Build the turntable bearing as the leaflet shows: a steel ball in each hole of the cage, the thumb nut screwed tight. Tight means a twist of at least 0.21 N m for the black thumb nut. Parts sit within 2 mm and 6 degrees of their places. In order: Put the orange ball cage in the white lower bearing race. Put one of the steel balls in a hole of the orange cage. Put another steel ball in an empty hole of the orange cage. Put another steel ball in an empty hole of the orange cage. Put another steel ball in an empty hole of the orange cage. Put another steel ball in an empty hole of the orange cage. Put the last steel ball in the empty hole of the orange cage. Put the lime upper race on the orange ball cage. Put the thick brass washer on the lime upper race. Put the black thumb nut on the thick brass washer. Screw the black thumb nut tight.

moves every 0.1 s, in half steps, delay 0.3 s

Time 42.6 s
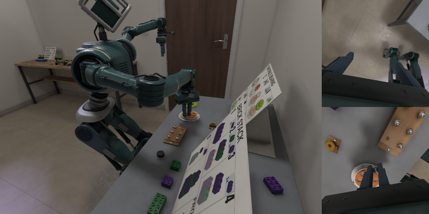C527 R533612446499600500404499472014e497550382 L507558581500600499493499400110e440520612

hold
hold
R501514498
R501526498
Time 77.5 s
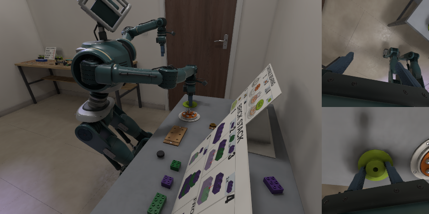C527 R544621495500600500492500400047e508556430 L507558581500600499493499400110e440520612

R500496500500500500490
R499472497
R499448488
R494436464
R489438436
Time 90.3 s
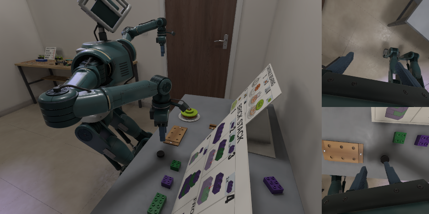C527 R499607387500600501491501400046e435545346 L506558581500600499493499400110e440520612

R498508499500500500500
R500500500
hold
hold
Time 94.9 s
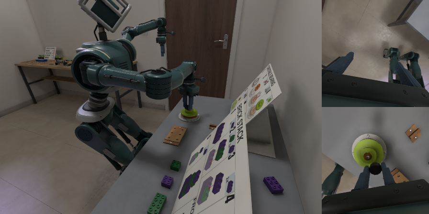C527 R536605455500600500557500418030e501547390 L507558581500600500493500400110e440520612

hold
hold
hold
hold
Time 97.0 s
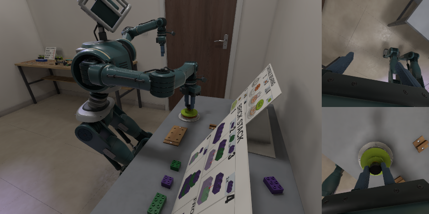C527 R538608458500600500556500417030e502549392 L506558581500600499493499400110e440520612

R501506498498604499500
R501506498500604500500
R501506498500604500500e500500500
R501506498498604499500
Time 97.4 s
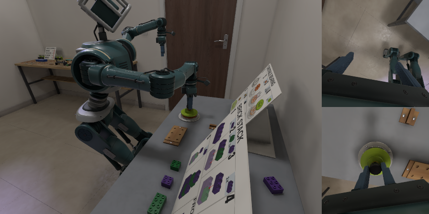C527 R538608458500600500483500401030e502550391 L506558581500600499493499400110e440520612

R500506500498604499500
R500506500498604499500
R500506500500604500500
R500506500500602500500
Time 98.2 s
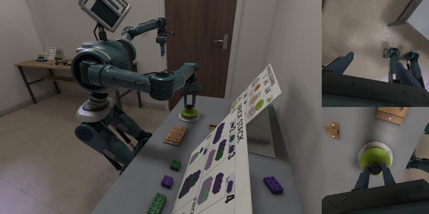C527 R537608458500600500400500507030e502551391 L506558581500600499493499400110e440520612

R502506501500604500500
R502506501500604500500
R502506501498604499500
R503506499498606499500
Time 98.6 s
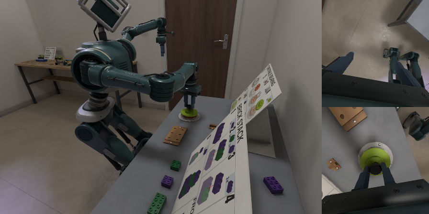C527 R537608458500600500441500581030e501553391 L506558581500600499493499400110e440520612

R503506499498604499500
R503506499498602499500
R503506499498604499500
R503506499498606499500
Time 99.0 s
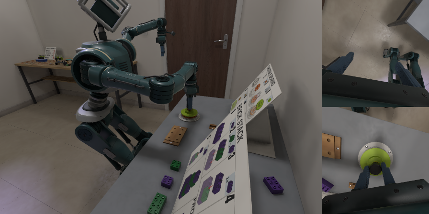C527 R537608458500600500515500599030e501555392 L506558581500600499493499400110e440520612

R503506499498604499500
R503506499498604499500e501504503
R503506499498606499500
R503508499497596501500
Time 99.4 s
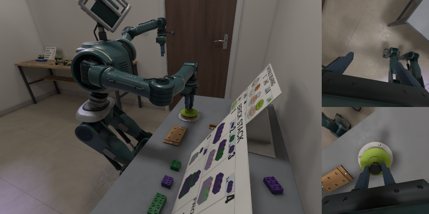C527 R537608458500600501580500559030e501557392 L506558581500600499493499400110e440520612

R503506499497560501500
R503506499500522500500
hold
hold
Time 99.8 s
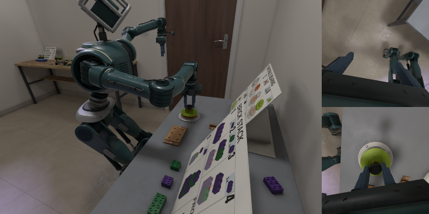C527 R537608458500600500600500492030e501558392 L506558581500600499493499400110e440520612

R500500500
hold
hold
hold
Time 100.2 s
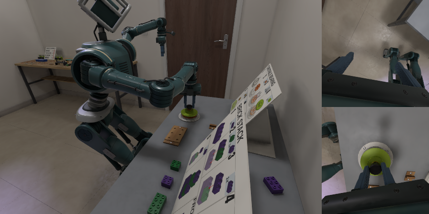C527 R537608458500600500599500488030e501558392 L506558581500600499493499400110e440520612

R500500500500500500515
R500500500500500500507
hold
hold
R502502501500484500500
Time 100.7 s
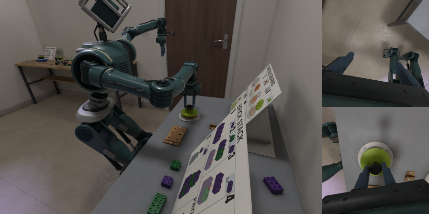C527 R537608458500600500599500488037e501558392 L507558581500600499493499400110e440520612

R502504501500442500500
R502506501500408500500
R500504500500396500500
R500500500500394500500
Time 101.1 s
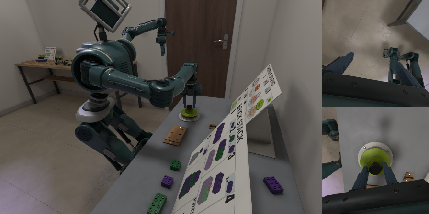C527 R538609459500600500600500508037e501558392 L507558581500600499493499400110e440520612

R500500500500394500500
R500500500500396500500
R500500500499394502500
R500500500499392502500
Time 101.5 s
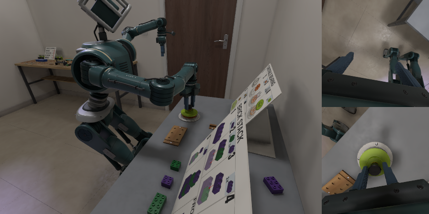C527 R538609459500600500564500577037e501556392 L507558581500600499493499400110e440520612

R500500500502394501500
R501498498502394501500
R501500498500396500500
R500500500500394500500
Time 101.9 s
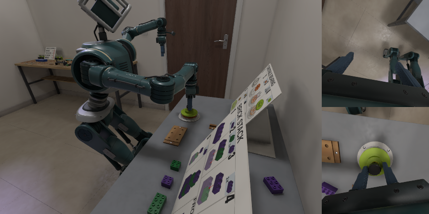C527 R538609459500600500488500599037e502555392 L507558581500600499493499400110e440520612

R499500502502394501500
R500500500502394501500
R500500500500394500500
R500500500500394500500
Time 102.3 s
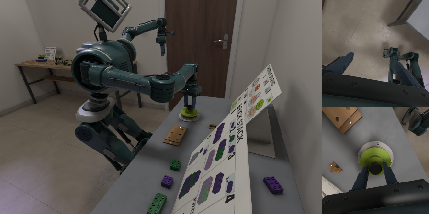C527 R538609459500600500420500560037e502553392 L507558581500600499493499400110e440520612

R500500500500394500500
R500500500500394500500
R500500500500394500500
R500500500501392503500
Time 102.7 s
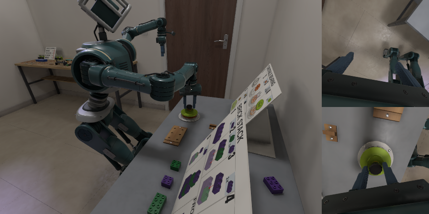C527 R538609459500600500400500494037e502552392 L507558581500600499493499400110e440520612

R500500500501392503500
R500500500500394500500
R500500500500394500500
R500500500500394500500
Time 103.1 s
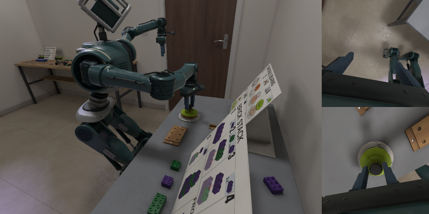C527 R538609458500600500444500417037e502551392 L507558581500600499493499400110e440520612

R500500500500396500500
R500500500500396500500
R500500500502394501500
R500500500500410500500
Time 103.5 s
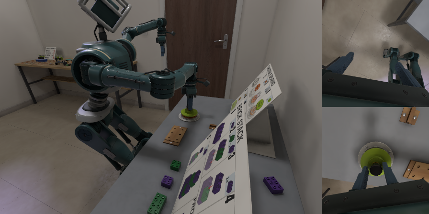C527 R538609458500600500521500402037e502550392 L507558581500600499493499400110e440520612

R500500500500452500500
R500500500500486500500
hold
hold
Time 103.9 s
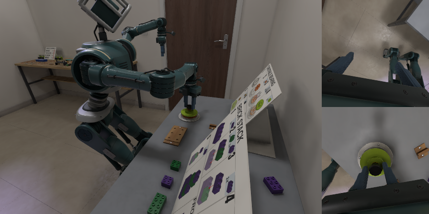C527 R538609458500600500572500431037e502550392 L507558581500600499493499400110e440520612

R500500500500500500462
hold
hold
hold
R500500500500518500500
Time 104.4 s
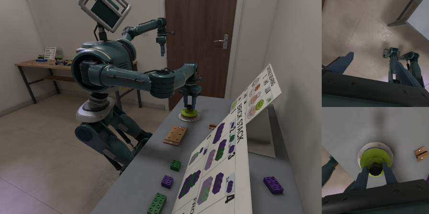C527 R538609458500600500574500433033e502549392 L507558581500600499493499400110e440520612

R500500500500558500500e503492503
R500500500500592500500
R500500500500606500500
R500500500500608500500
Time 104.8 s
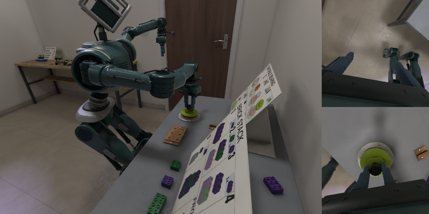C527 R538609458500600500570500429030e502550392 L507558581500600499493499400110e440520612

R499500502500606500500
R499500502500606500500
R499500502500606500500
R501500503500606500500
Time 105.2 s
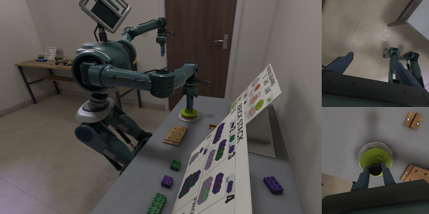C527 R538609458500600500492500400030e502549391 L507558581500600499493499400110e440520612

R501500503500606500500
R501500503498604499500
R501500503498606499500
R500500504500608500500
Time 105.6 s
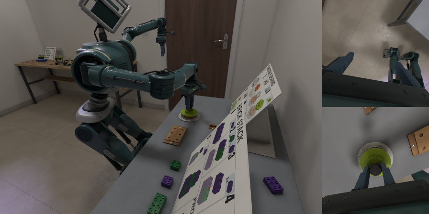C527 R538609458500600500423500437030e502551391 L506558581500600500493500400110e440520612

R502500505500608500500
R503500503500608500500
R503500503501604498500
R503500503501606498500
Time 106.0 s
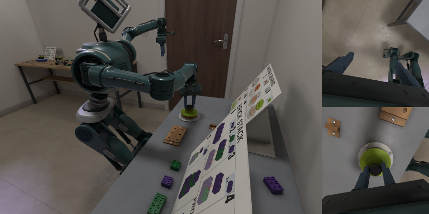C527 R537609458500600500400500501030e502552391 L506558581500600499493499400110e440520612

R505500504501606498500
R505500502499608497500
R505500502499608497500
R505500502499606497500
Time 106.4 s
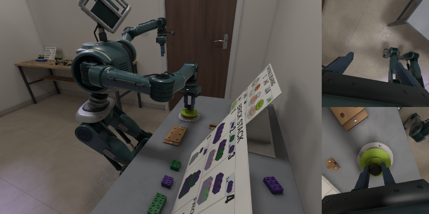C527 R537609458499600500432500573030e502553392 L506558581500600499493499400110e440520612

R506500501499606497500
R506500501499608497500
R504500500498608499500
R504500500496606498500
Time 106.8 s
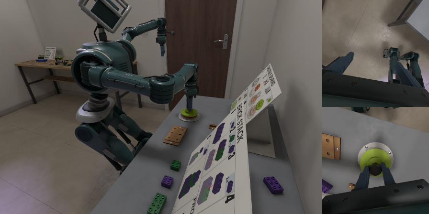C527 R537609458499600500516500599030e501555392 L506558581500600499493499400110e440520612

R504500500496606498500
R505500498498606499500
R505500498498606499500
R503500497498590499500
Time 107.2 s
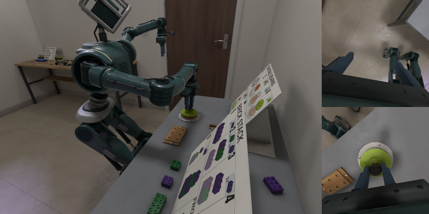C527 R537609459500600500583500556030e501557392 L506558581500600499493499400110e440520612

R503500497498548499500
hold
R503500499500502500500
hold
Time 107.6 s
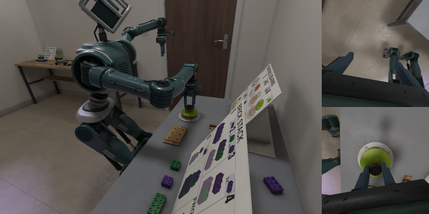C527 R537610459500600500599500490030e501559392 L506558581500600499493499400110e440520612

R503500497500500500515
R503500497500500500508
hold
hold
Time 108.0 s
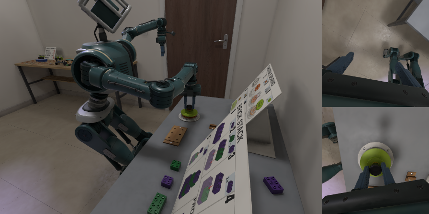C527 R537610459500600500599500487031e501559392 L506558581500600499493499400110e440520612

R499500502500482500500
R499500502500440500500
R500500500500408500500
R500500500500396500500
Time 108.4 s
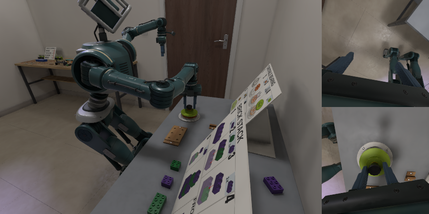C527 R538609458500600500599500489038e501559392 L507558581500600499493499400110e440520612

R500500500500394500500
R500500500500394500500
R500500500500392500500
R500500500500392500500
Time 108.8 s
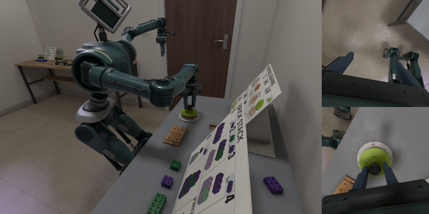C527 R538610458500600500579500562038e501557392 L507558581500600499493499400110e440520612

R500500500500394500500
R500500500500394500500
R500500500499394502500
R500500500499394502500
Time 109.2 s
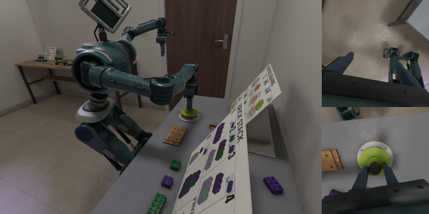C527 R538610458500600500509500600038e502555392 L507558581500600499493499400110e440520612

R500500500502394501500
R500500500502394501500e498488495
R500500500500394500500
R500500500500396500500
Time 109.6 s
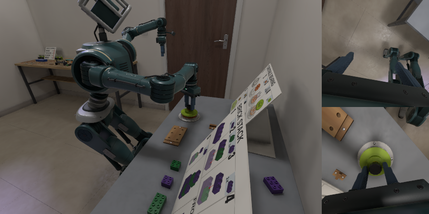C527 R538610458500600500434500575038e502554392 L507558581500600499493499400110e440520612

R500500500502394501500
R500498500502394501500
R500500500500394500500
R500500500500394500500
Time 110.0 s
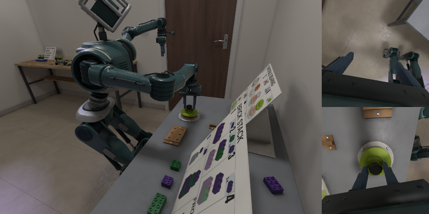C527 R538610458500600500401500514038e502552392 L507558581500600499493499400110e440520612

R500500500500394500500
R501500498500392500500
R501500498499394502500
R500500500499394502500
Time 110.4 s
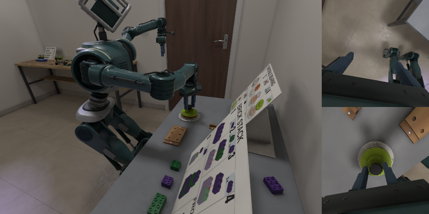C527 R538610458500600500429500430038e502551392 L507558581500600499493499400110e440520612

R499500502500394500500
R500500500502394501500
R500500500502394501500
R500500500500394500500
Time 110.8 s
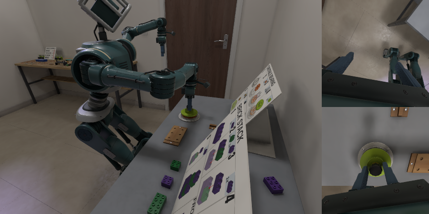C527 R538610458500600500491500400038e502550392 L507558581500600499493499400110e440520612

R500500500500412500500
R500500500500452500500
hold
hold
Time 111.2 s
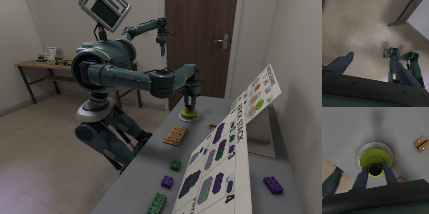C527 R538610458500600500570500428038e502549392 L507558581500600499493499400110e440520612

R500500500500500500462
hold
hold
hold
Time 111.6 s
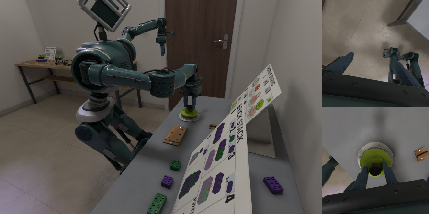C527 R538610458500600500574500433033e502549392 L507558581500600499493499400110e440520612

R501500498500504500500
R501500498500538500500
R501500498498578499500
R501500498498600499500
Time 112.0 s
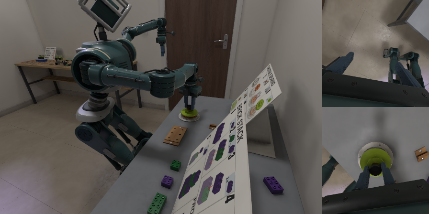C527 R538610458500600500574500432030e502549392 L506558581500600499493499400110e440520612

R500500500500606500500
R500500500498608499500
R500500500498606499500e500498500
R500500500498604499500
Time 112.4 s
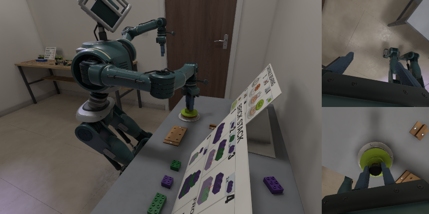C527 R538610458500600500513500401030e502550392 L507558581500600499493499400110e440520612

R500500500498606499500
R499500502500608500500
R501500503500606500500
R501500503500606500500
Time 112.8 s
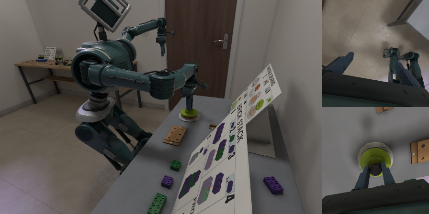C527 R538610458500600500438500422030e502551391 L506558581500600499493499400110e440520612

R501500503500608500500
R501500503500608500500
R503500503500606500500
R503500503500606500500
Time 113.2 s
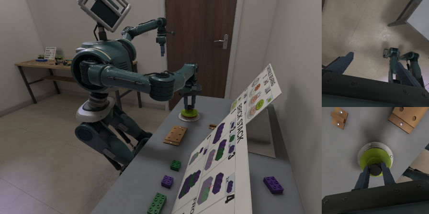C527 R537610458500600500400500492030e502552391 L506558581500600499493499400110e440520612

R504500502498606499500e501502503
R504500502498606499500
R505500502499608497500
R505500502499608497500
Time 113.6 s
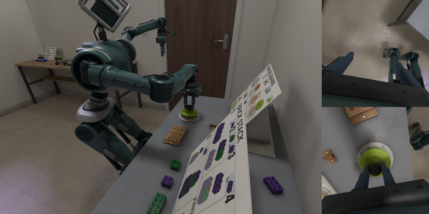C527 R537610458500600500425500566030e501553392 L506558581500600499493499400110e440520612

R506500501499606497500
R506500501499606497500
R506500501499608497500
R504500500496608498500
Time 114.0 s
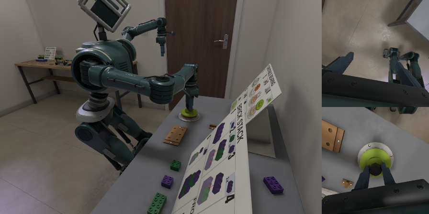C527 R537610458499600501496499600030e501555392 L506558581500600499493499400110e440520612

R505500498496608498500e501502503
R505500498498606499500
R505500498498608499500
R505500498498606499500
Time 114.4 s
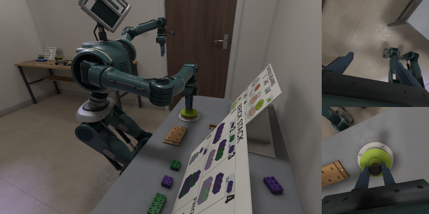C527 R537610458500600501570500572030e501557392 L506558581500600499493499400110e440520612

R503500497498602499500
R503500497498570499500
R503500497498528499500
hold
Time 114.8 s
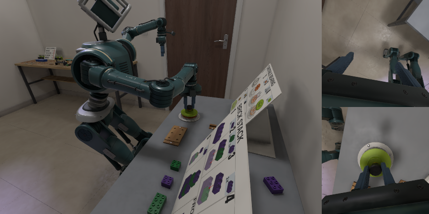C527 R537610459500600501600500500030e501559392 L506558581500600499493499400110e440520612

hold
R500500500500500500500
hold
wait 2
R500500500500498500515
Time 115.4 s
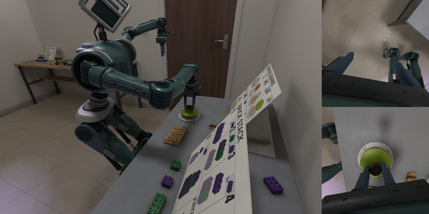C527 R537610459500600501599500487030e501559392 L507558581500600499493499400110e440520612

R500500500500500500508
R500500500500500500500
hold
R500500500500490500500
R501500498498450499500
